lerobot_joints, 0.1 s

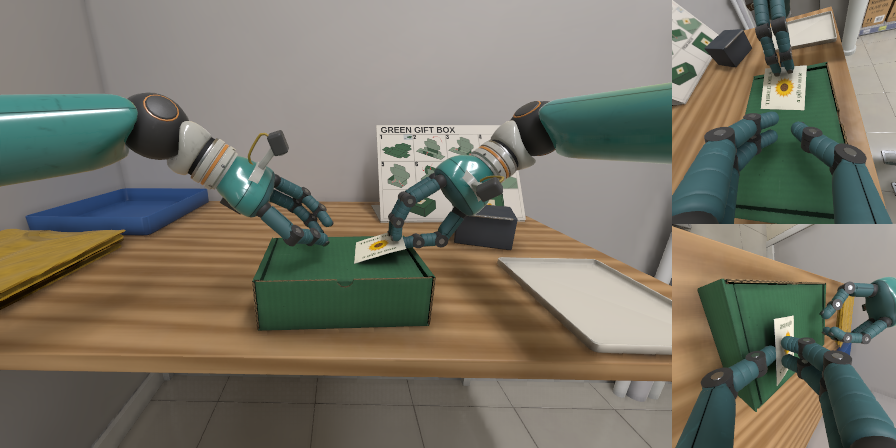R joints 76 30 -40 30 109 -84 -85, 620 -97 109, -5 77 -63, 2 63 77, 3, tips 0 -16 145, 12 5 146, -12 4 147. L joints 66 38 -45 71 100 -55 21, 607 25 118, 22 -77 -60, -96 -4 -29, 14, tips 0 17 146, 12 -14 146, -12 -14 147. Torso joints 481. Base. Head 0 18. Camera 202 0 260, 95 0 -31, 0 -100 0
{"right_j1.pos": 76.1, "right_j2.pos": 29.7, "right_j3.pos": -40.2, "right_j4.pos": 30.3, "right_j5.pos": 108.8, "right_j6.pos": -83.8, "right_j7.pos": -84.7, "right_grip.pos": 3, "right_thumb_x.pos": 0.0, "right_thumb_y.pos": -15.8, "right_thumb_z.pos": 145.2, "right_index_x.pos": 11.5, "right_index_y.pos": 5.1, "right_index_z.pos": 146.3, "right_middle_x.pos": -11.5, "right_middle_y.pos": 4.2, "right_middle_z.pos": 146.6, "left_j1.pos": 65.6, "left_j2.pos": 38.0, "left_j3.pos": -45.5, "left_j4.pos": 70.6, "left_j5.pos": 99.9, "left_j6.pos": -54.7, "left_j7.pos": 20.7, "left_grip.pos": 11, "left_thumb_x.pos": 0.0, "left_thumb_y.pos": 16.6, "left_thumb_z.pos": 145.9, "left_index_x.pos": 11.5, "left_index_y.pos": -13.8, "left_index_z.pos": 146.3, "left_middle_x.pos": -11.5, "left_middle_y.pos": -14.4, "left_middle_z.pos": 146.8, "t1.pos": 480.9, "forward.pos": 0.0, "left.pos": 0.0, "turn_left.pos": 0.0, "pan.pos": 0.0, "tilt.pos": 18.1}

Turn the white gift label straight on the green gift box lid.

{"right_j1.pos": 76.4, "right_j2.pos": 29.4, "right_j3.pos": -40.2, "right_j4.pos": 29.3, "right_j5.pos": 108.8, "right_j6.pos": -84.1, "right_j7.pos": -85.1, "right_grip.pos": 0, "right_thumb_x.pos": 0.0, "right_thumb_y.pos": -8.8, "right_thumb_z.pos": 142.2, "right_index_x.pos": 11.5, "right_index_y.pos": 3.9, "right_index_z.pos": 144.5, "right_middle_x.pos": -11.5, "right_middle_y.pos": 0.2, "right_middle_z.pos": 143.6, "left_j1.pos": 65.9, "left_j2.pos": 38.2, "left_j3.pos": -45.4, "left_j4.pos": 69.7, "left_j5.pos": 100.6, "left_j6.pos": -56.1, "left_j7.pos": 19.9, "left_grip.pos": 10, "left_thumb_x.pos": 0.0, "left_thumb_y.pos": 15.3, "left_thumb_z.pos": 145.6, "left_index_x.pos": 11.5, "left_index_y.pos": -14.1, "left_index_z.pos": 146.2, "left_middle_x.pos": -11.5, "left_middle_y.pos": -14.8, "left_middle_z.pos": 146.6, "t1.pos": 481.4, "forward.pos": 0.1, "left.pos": -0.1, "turn_left.pos": 0.0, "pan.pos": -0.1, "tilt.pos": 18.1}
